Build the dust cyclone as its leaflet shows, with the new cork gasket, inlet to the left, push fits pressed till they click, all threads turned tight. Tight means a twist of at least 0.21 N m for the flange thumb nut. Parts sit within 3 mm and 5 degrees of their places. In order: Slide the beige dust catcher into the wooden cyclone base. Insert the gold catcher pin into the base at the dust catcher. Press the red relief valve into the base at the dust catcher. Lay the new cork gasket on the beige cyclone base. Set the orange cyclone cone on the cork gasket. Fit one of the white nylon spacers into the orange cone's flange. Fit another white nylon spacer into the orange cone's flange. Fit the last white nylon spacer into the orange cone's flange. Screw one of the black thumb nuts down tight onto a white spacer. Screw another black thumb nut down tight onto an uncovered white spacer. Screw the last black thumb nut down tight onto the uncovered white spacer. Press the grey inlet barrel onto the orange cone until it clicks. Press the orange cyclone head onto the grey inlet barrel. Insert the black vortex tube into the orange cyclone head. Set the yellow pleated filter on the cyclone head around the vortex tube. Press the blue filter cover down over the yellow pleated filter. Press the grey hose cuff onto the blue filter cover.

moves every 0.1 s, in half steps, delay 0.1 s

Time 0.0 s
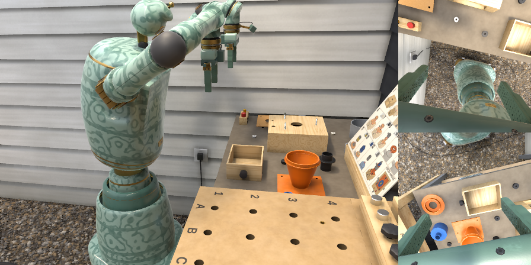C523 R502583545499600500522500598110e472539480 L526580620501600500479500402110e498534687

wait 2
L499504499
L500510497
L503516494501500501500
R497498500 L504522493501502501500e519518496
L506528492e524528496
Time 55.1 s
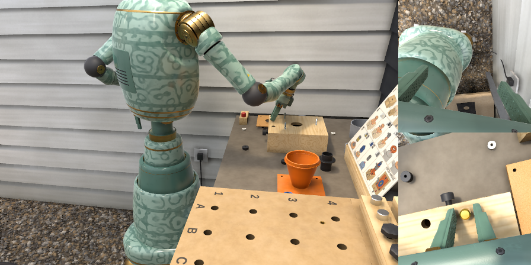C523 R571646623463593508521500598027e541597566 L420671684510599494556499583110e377580636

R489438541499486490500
R464446572498478483517e520488539
R449468592498472480500e507502562
R445490602499470479500e503502574
R445518602499472479500
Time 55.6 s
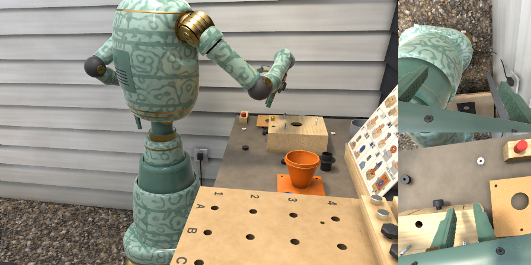C523 R564633639475597501504500600027e547593577 L420671684510599494556499583110e377580636

R447536599502474479500
R447546599503474480500
R446548597505472479500
R451546590506474480500
R457542579506478483500
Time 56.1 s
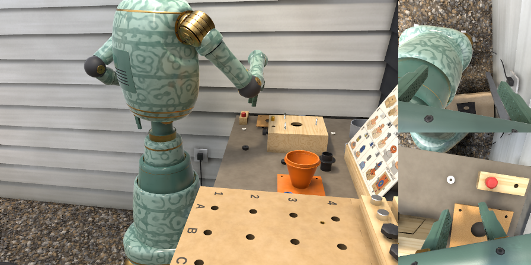C523 R552642663492600498481501598044e539598595 L420671684510599494556499583110e377580636

R473540550503486489500
R489536521
R497526503
R499516501503500500500
hold
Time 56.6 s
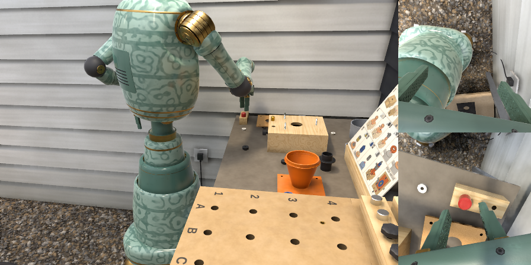C523 R546652675500600499470501595044e532599605 L420671684510599494556499583110e377580636

R500502500
hold
hold
R500516500
R499532499
R499536499
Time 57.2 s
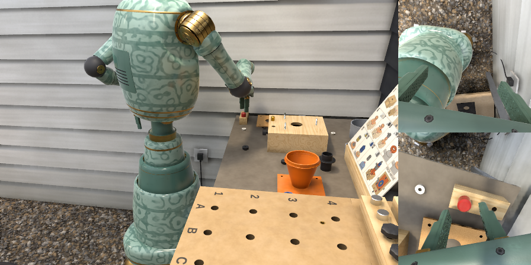C523 R546654675500600500470500595044e532600604 L420671684510599494556499583110e377580636

R499530499
R499518499
hold
hold
R500500500500500500460
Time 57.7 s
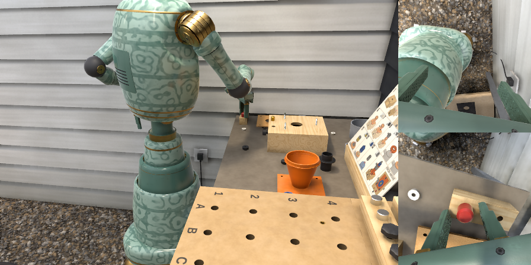C523 R545660675500600500470500595044e531601604 L420671684510599494556499583110e377580636

R500500500500500500460
R500498500500500500468
hold
hold
R500500500
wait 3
